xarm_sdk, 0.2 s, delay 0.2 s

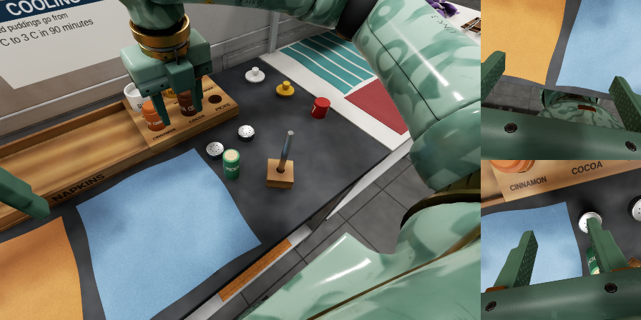R 504 -123 121, 10 1 -100, 0 -100 -1, 53. L 389 138 181, 0 0 -100, 0 -100 0, 110. Base. Head -34 54. Camera 198 -41 386, 48 -33 -81, -57 -82 0
right.set_servo_cartesian([504.4, -123.2, 121.0, -179.7, -5.6, 0.2])
right.set_gripper_position(408)
left.set_servo_cartesian([388.6, 138.2, 180.9, 179.9, 0.0, 0.0])
left.set_gripper_position(850)
base.move(0.0, 0.0, 0.0)
head.move(-34.4, 54.4)

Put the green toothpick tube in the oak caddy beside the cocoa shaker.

right.set_servo_cartesian([428.9, -154.2, 106.0, -179.9, -4.9, 0.2])
right.set_gripper_position(385)
left.set_servo_cartesian([388.5, 138.2, 181.0, 180.0, 0.0, 0.0])
